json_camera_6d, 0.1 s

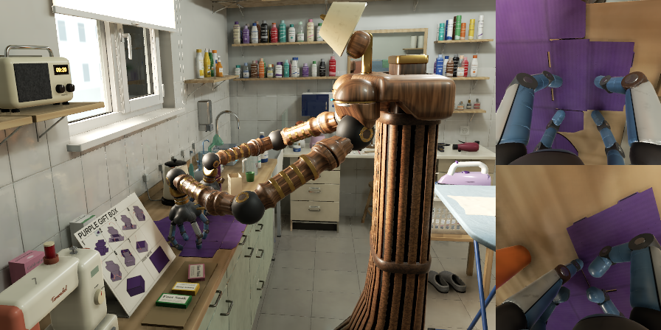R -207 237 2170, -12 90 41, 18 43 -89, 14, tips 0 0 179, 34 0 132, 0 34 132, -34 0 132. L -231 314 1814, 17 93 34, 58 18 -79, 89, tips 0 54 179, 54 0 179, 0 -54 179, -54 -1 179. Base. Camera 1631, -3 -97 -23
{"right": {"position": [-0.207, 0.237, 2.170], "rotation": [0.976, 0.036, 0.216, 0.181, 0.426, -0.886], "gripper": 0.014, "thumb": [0.000, 0.000, 0.179], "index": [0.034, 0.000, 0.132], "middle": [0.000, 0.034, 0.132], "ring": [-0.034, 0.000, 0.132]}, "left": {"position": [-0.231, 0.314, 1.814], "rotation": [0.795, -0.334, 0.506, 0.581, 0.180, -0.794], "gripper": 0.089, "thumb": [0.000, 0.054, 0.179], "index": [0.054, 0.000, 0.179], "middle": [0.000, -0.054, 0.179], "ring": [-0.054, -0.001, 0.179]}, "base": [0.000, 0.000, 0.000]}

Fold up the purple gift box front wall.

{"right": {"position": [-0.190, 0.242, 2.161], "rotation": [0.976, 0.028, 0.214, 0.183, 0.422, -0.888], "gripper": 0.014, "thumb": [0.000, 0.001, 0.179], "index": [0.034, 0.000, 0.133], "middle": [0.000, 0.034, 0.132], "ring": [-0.034, 0.000, 0.132]}, "left": {"position": [-0.214, 0.317, 1.805], "rotation": [0.793, -0.344, 0.503, 0.581, 0.174, -0.795], "gripper": 0.089, "thumb": [0.000, 0.055, 0.178], "index": [0.054, 0.000, 0.178], "middle": [0.000, -0.054, 0.178], "ring": [-0.055, 0.001, 0.179]}, "base": [0.000, 0.000, 0.000]}
